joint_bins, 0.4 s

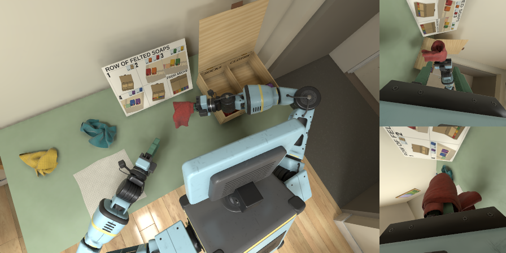R joints 153 43 -124 116 30 0 174, 549 -40 1021, 42 84 -34, -28 -24 -93, 4. L joints 98 78 -59 143 -113 19 -64, 448 146 1064, 57 -81 -15, 8 -12 99, 51. Torso joints 338. Base. Camera 268 181 1868, 21 -23 -95, -49 -87 10

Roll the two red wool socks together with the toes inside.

106 94 134 95 162 129 128 12 140 115 124 112 176 165 116 223 128 128 128 128
